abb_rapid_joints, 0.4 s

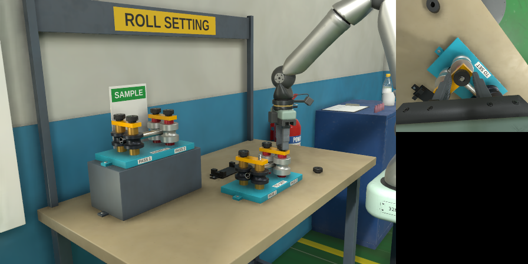R joints 83 10 2 125 0 45 138, 97 -380 982, 0 0 -100, 63 78 0, 42. Torso joints 519. Base. Camera 1135 193 1272, -72 -66 -20, -67 74 -3
MoveAbsJ [82.8,10.3,1.5,125.2,-0.4,44.6,137.9], vmax, fine, tool0;
g_MoveTo 42.1;
Set_torso [518.7];
Set_base [0.0,0.0,0.0];

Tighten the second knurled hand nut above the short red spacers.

MoveAbsJ [83.9,6.9,2.4,121.1,-0.3,52.0,118.9], vmax, fine, tool0;
Set_base [-0.1,0.0,0.0];
